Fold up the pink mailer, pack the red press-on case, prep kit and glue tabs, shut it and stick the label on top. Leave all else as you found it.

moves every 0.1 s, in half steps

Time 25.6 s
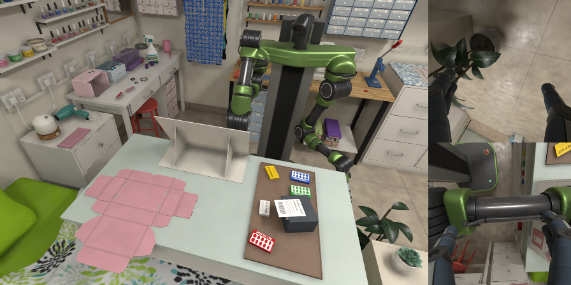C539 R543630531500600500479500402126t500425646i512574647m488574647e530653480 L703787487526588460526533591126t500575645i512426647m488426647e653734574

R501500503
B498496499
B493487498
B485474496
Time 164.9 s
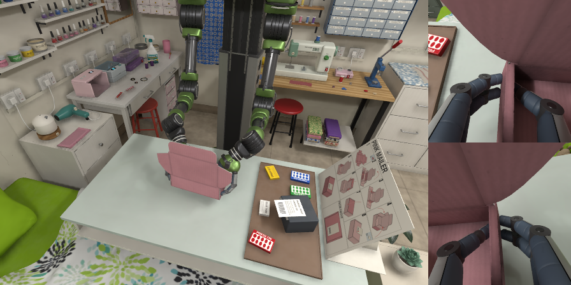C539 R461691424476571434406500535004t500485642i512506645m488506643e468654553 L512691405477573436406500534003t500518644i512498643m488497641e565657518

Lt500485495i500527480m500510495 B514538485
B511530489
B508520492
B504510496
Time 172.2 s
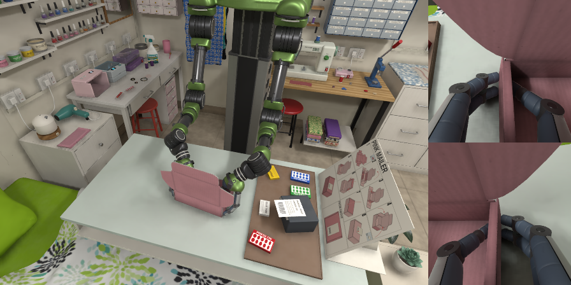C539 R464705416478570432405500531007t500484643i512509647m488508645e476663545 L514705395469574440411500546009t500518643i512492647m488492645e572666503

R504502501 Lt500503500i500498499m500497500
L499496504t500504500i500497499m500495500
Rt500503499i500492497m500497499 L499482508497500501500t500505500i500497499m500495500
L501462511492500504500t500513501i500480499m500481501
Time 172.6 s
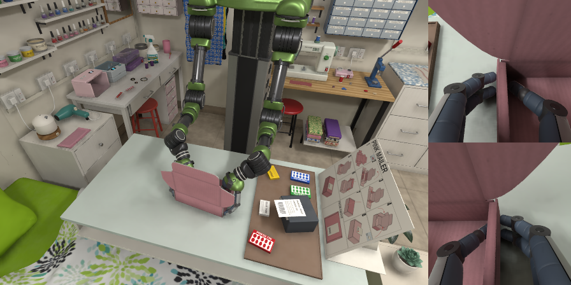C539 R464705416478570432405500530006t500484644i512507647m488507645e476663545 L514704396469573440411500546019t500523644i512486647m488487644e572666504

Rm500498500 L501446517490500505500t500522502i500469498m500475502
Ri500493498 L504436520491500503500t500524502i500467499m500473502
L509430526t500515501i500481500
L515428526504498501500t500505500i500494500m500490500
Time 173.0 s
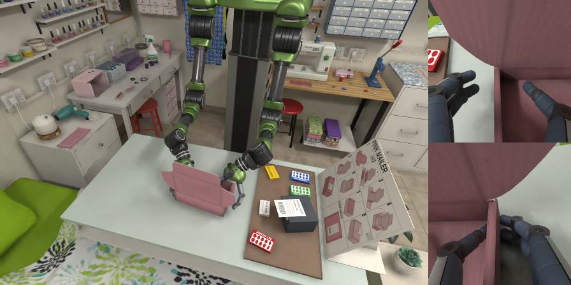C539 R464705416478570432405500530006t500484644i512507647m488507645e476663545 L514693399468570436411501546071t500546646i512455646m488460647e573668508

Rt500504499 L534440511525488502500t500499500
L555458492546476502500m500498500
L574470473563466501500t500499500
L579478464569460501500m500499500
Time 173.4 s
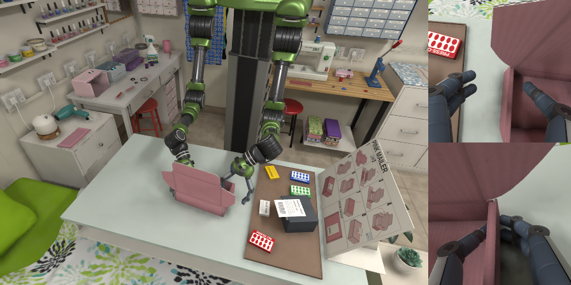C539 R464705416479570432405500530006t500484644i512507647m488507645e476663545 L524686398474585453406489532071t500545646i512456646m488457647e574665502

L579482456571456500500
L573488450570454499500
L562490442568452497500
L550496434564450495500
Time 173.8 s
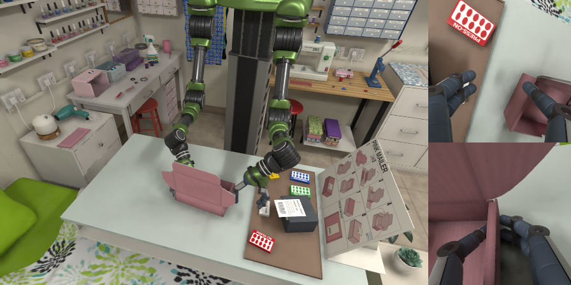C539 R464705416478570432405500530006t500484644i512507647m488507645e476663545 L536685389483598486401483499071t500545646i512456646m488457647e575654484

L538498428557444491500
L526502426550440489500
L519504428538434485500
L513506433526428483500
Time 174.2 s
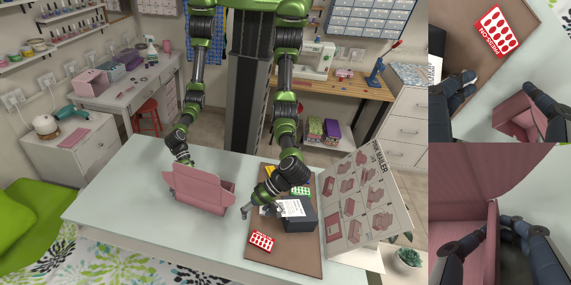C539 R464705416478570432405500530006t500484644i512507647m488507645e476663545 L541685377490599511408495460071t500545646i512456646m488457647e575634466

L512506443510424482500
L509506452493420481500
L510508461481420479500
L508506467477424480500
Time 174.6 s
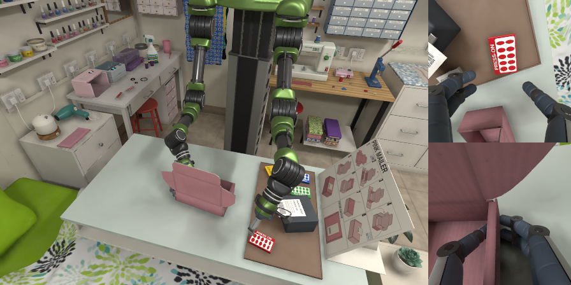C539 R464705416478570432405500530006t500484644i512507647m488507645e476663545 L544687368496600507437503423071t500545646i512456646m488457647e572630463

L507502479481446488500
L503500490
L500500500
hold
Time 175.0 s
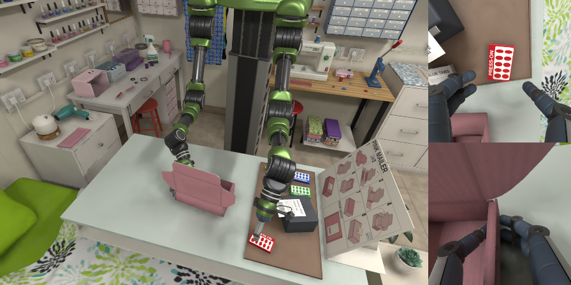C539 R464705416478570432405500530006t500484644i512507647m488507645e476663545 L544687366500600500452500413071t500545646i512456646m488457647e570634466

hold
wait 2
L498498506
L500498506501500498500
hold
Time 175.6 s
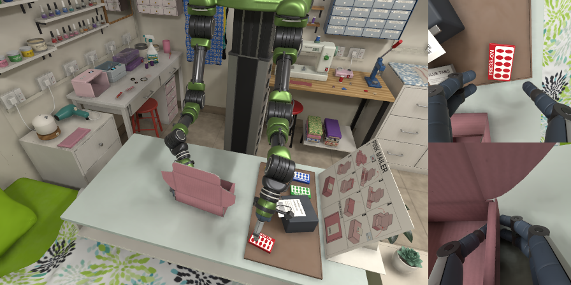C539 R464705416478570432405500530006t500484644i512507647m488507645e476663545 L544687366500600500451500413071t500545646i512456646m488457647e569635467

hold
L499498504
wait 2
L499528502
L498558499499500502500
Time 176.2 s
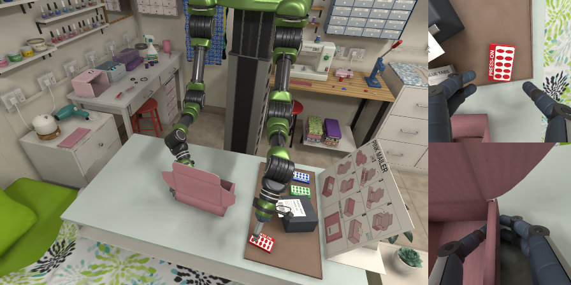C539 R464705416478570432405500530006t500484644i512507647m488507645e476663545 L544689366501600500451500413071t500545646i512456646m488457647e569635467

L498576499
L498572499
L500560500
L499548502
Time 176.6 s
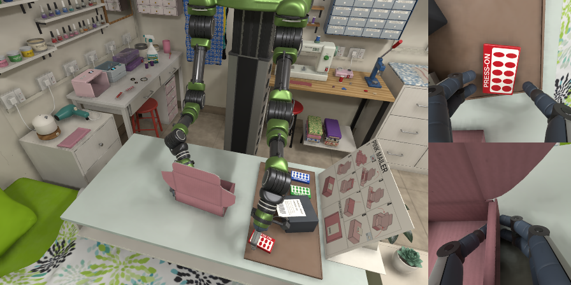C539 R464705416478570432405500530006t500484644i512507647m488507645e476663545 L544702365500600500451500413071t500545646i512456646m488457647e569633465

L501530504
hold
hold
hold
Lt500495500i500505500m500505500
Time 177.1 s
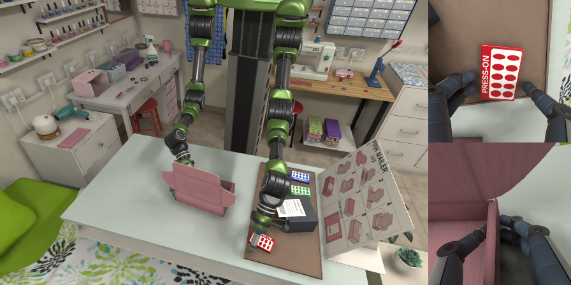C539 R464705416478570432405500530006t500484644i512507647m488507645e476663545 L544705366500600500451500413071t500544646i512456646m488457646e569632465

hold
Li500505500m500505500
Lt500495500i500505500m500505500
Lt500495500i500505500m500505500
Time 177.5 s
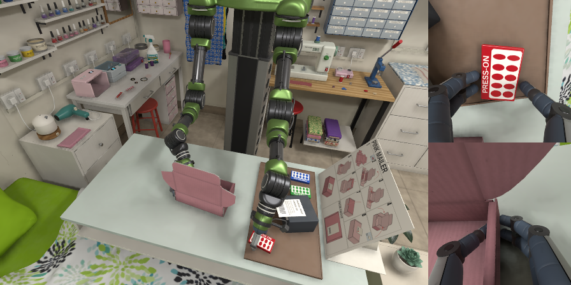C539 R464705416478570432405500530006t500484644i512507647m488507645e476663545 L544705366500600500451500413061t500539646i512462646m488460646e569632465

Lt500495500i500505500m500505500
Lt500495499i500505500m500505500
Lt500495500i500505500m500505500
Lt500499500i500501500m500505500
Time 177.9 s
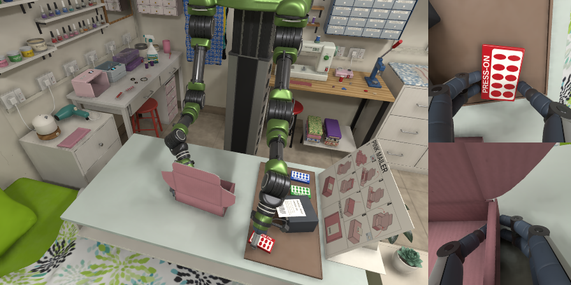C539 R464705416478570432405500530006t500484644i512507647m488507645e476663545 L544705366500600500451500413054t500535646i512466646m488463646e569632465

Lt500501500i500499500
Lt500501500m500505500
Lm500505500
hold
Lm500505500
hold
Lm500505500
Lm500501500
Lt500496499i500503500m500503499
Lt500492499i500505500m500506499
Lt500490498i500507499m500508499
Lt500492499
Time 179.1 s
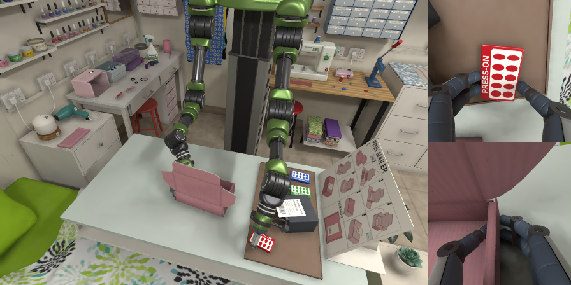C539 R464705416478570432405500530006t500484644i512507647m488507645e476663545 L544705366500600500451500413051t500533645i512465646m488466646e569632465

Lt500492499i500509499m500509499
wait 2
Rt500505498m500499500 L497468503i500508499
L492434506502502501500
L481394513515512500500
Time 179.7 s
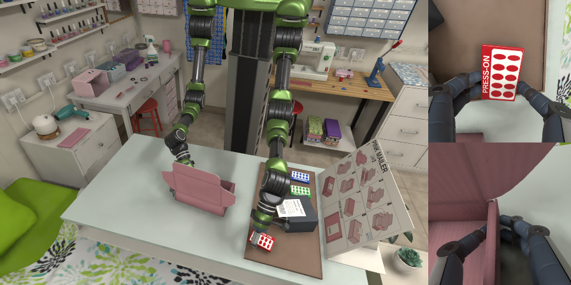C539 R464705416478570432405500530006t500484644i512507647m488507645e476663545 L543701366500600500451500413051t500534645i512466646m488466646e569633466

L471374524529524501500
L459360535537532503500
L452358546540532506500
L446366556539528508500
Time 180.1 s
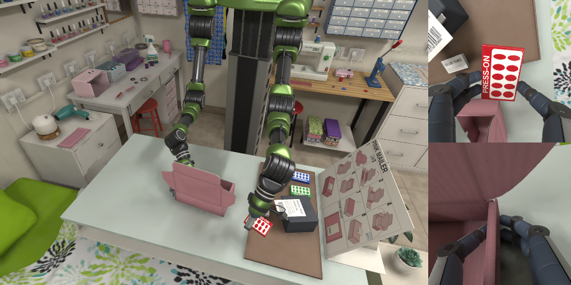C539 R464705416478570432405500530006t500484644i512507647m488507645e476663545 L538679371500598518438514423051t500534645i512466646m488467646e567622459

L443378566537524508500
L443398579539522508500
L445418587537522510500
L453440596532520512500
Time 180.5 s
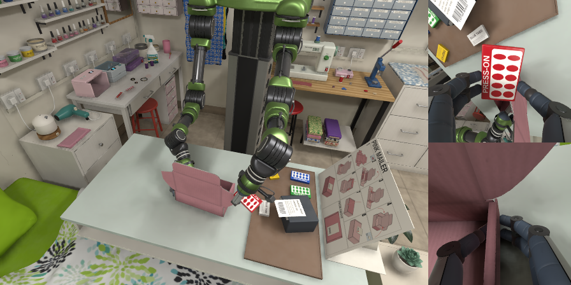C539 R464705416478570432405500530006t500484644i512507647m488507645e476663545 L528661383499592539428526436051t500534645i512466646m488467646e563612456

L463460604520518515500
L477482600501514515500
L487498593482510515500
L486514584471508512500
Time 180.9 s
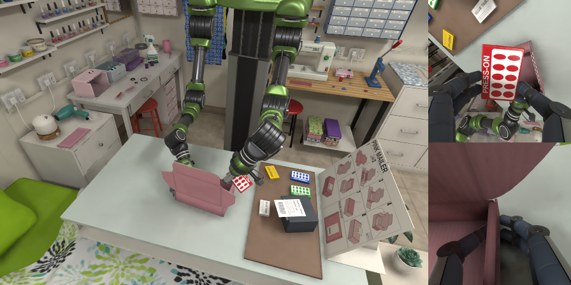C539 R464705416478570432405500530006t500484644i512507647m488507645e476663545 L523656399495591542420522444051t500534645i512466646m488467646e562629464

L473532578468508507500
L452554566468510502500
L433576558467512498500
L421590550468512496500
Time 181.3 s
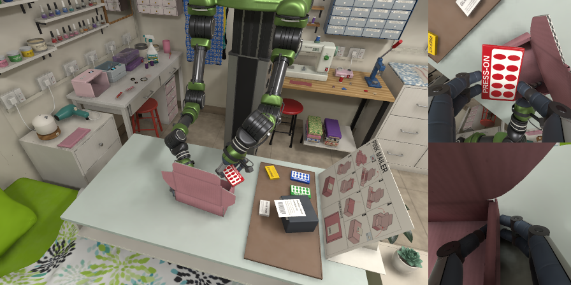C539 R464705416478570432405500530006t500484644i512507647m488507646e476663545 L516664410494597524417508446051t500534645i512466646m488467646e561647479

L417596543468512494500
L420592533472514495500
L426584522476514497500
L439580514480512498500
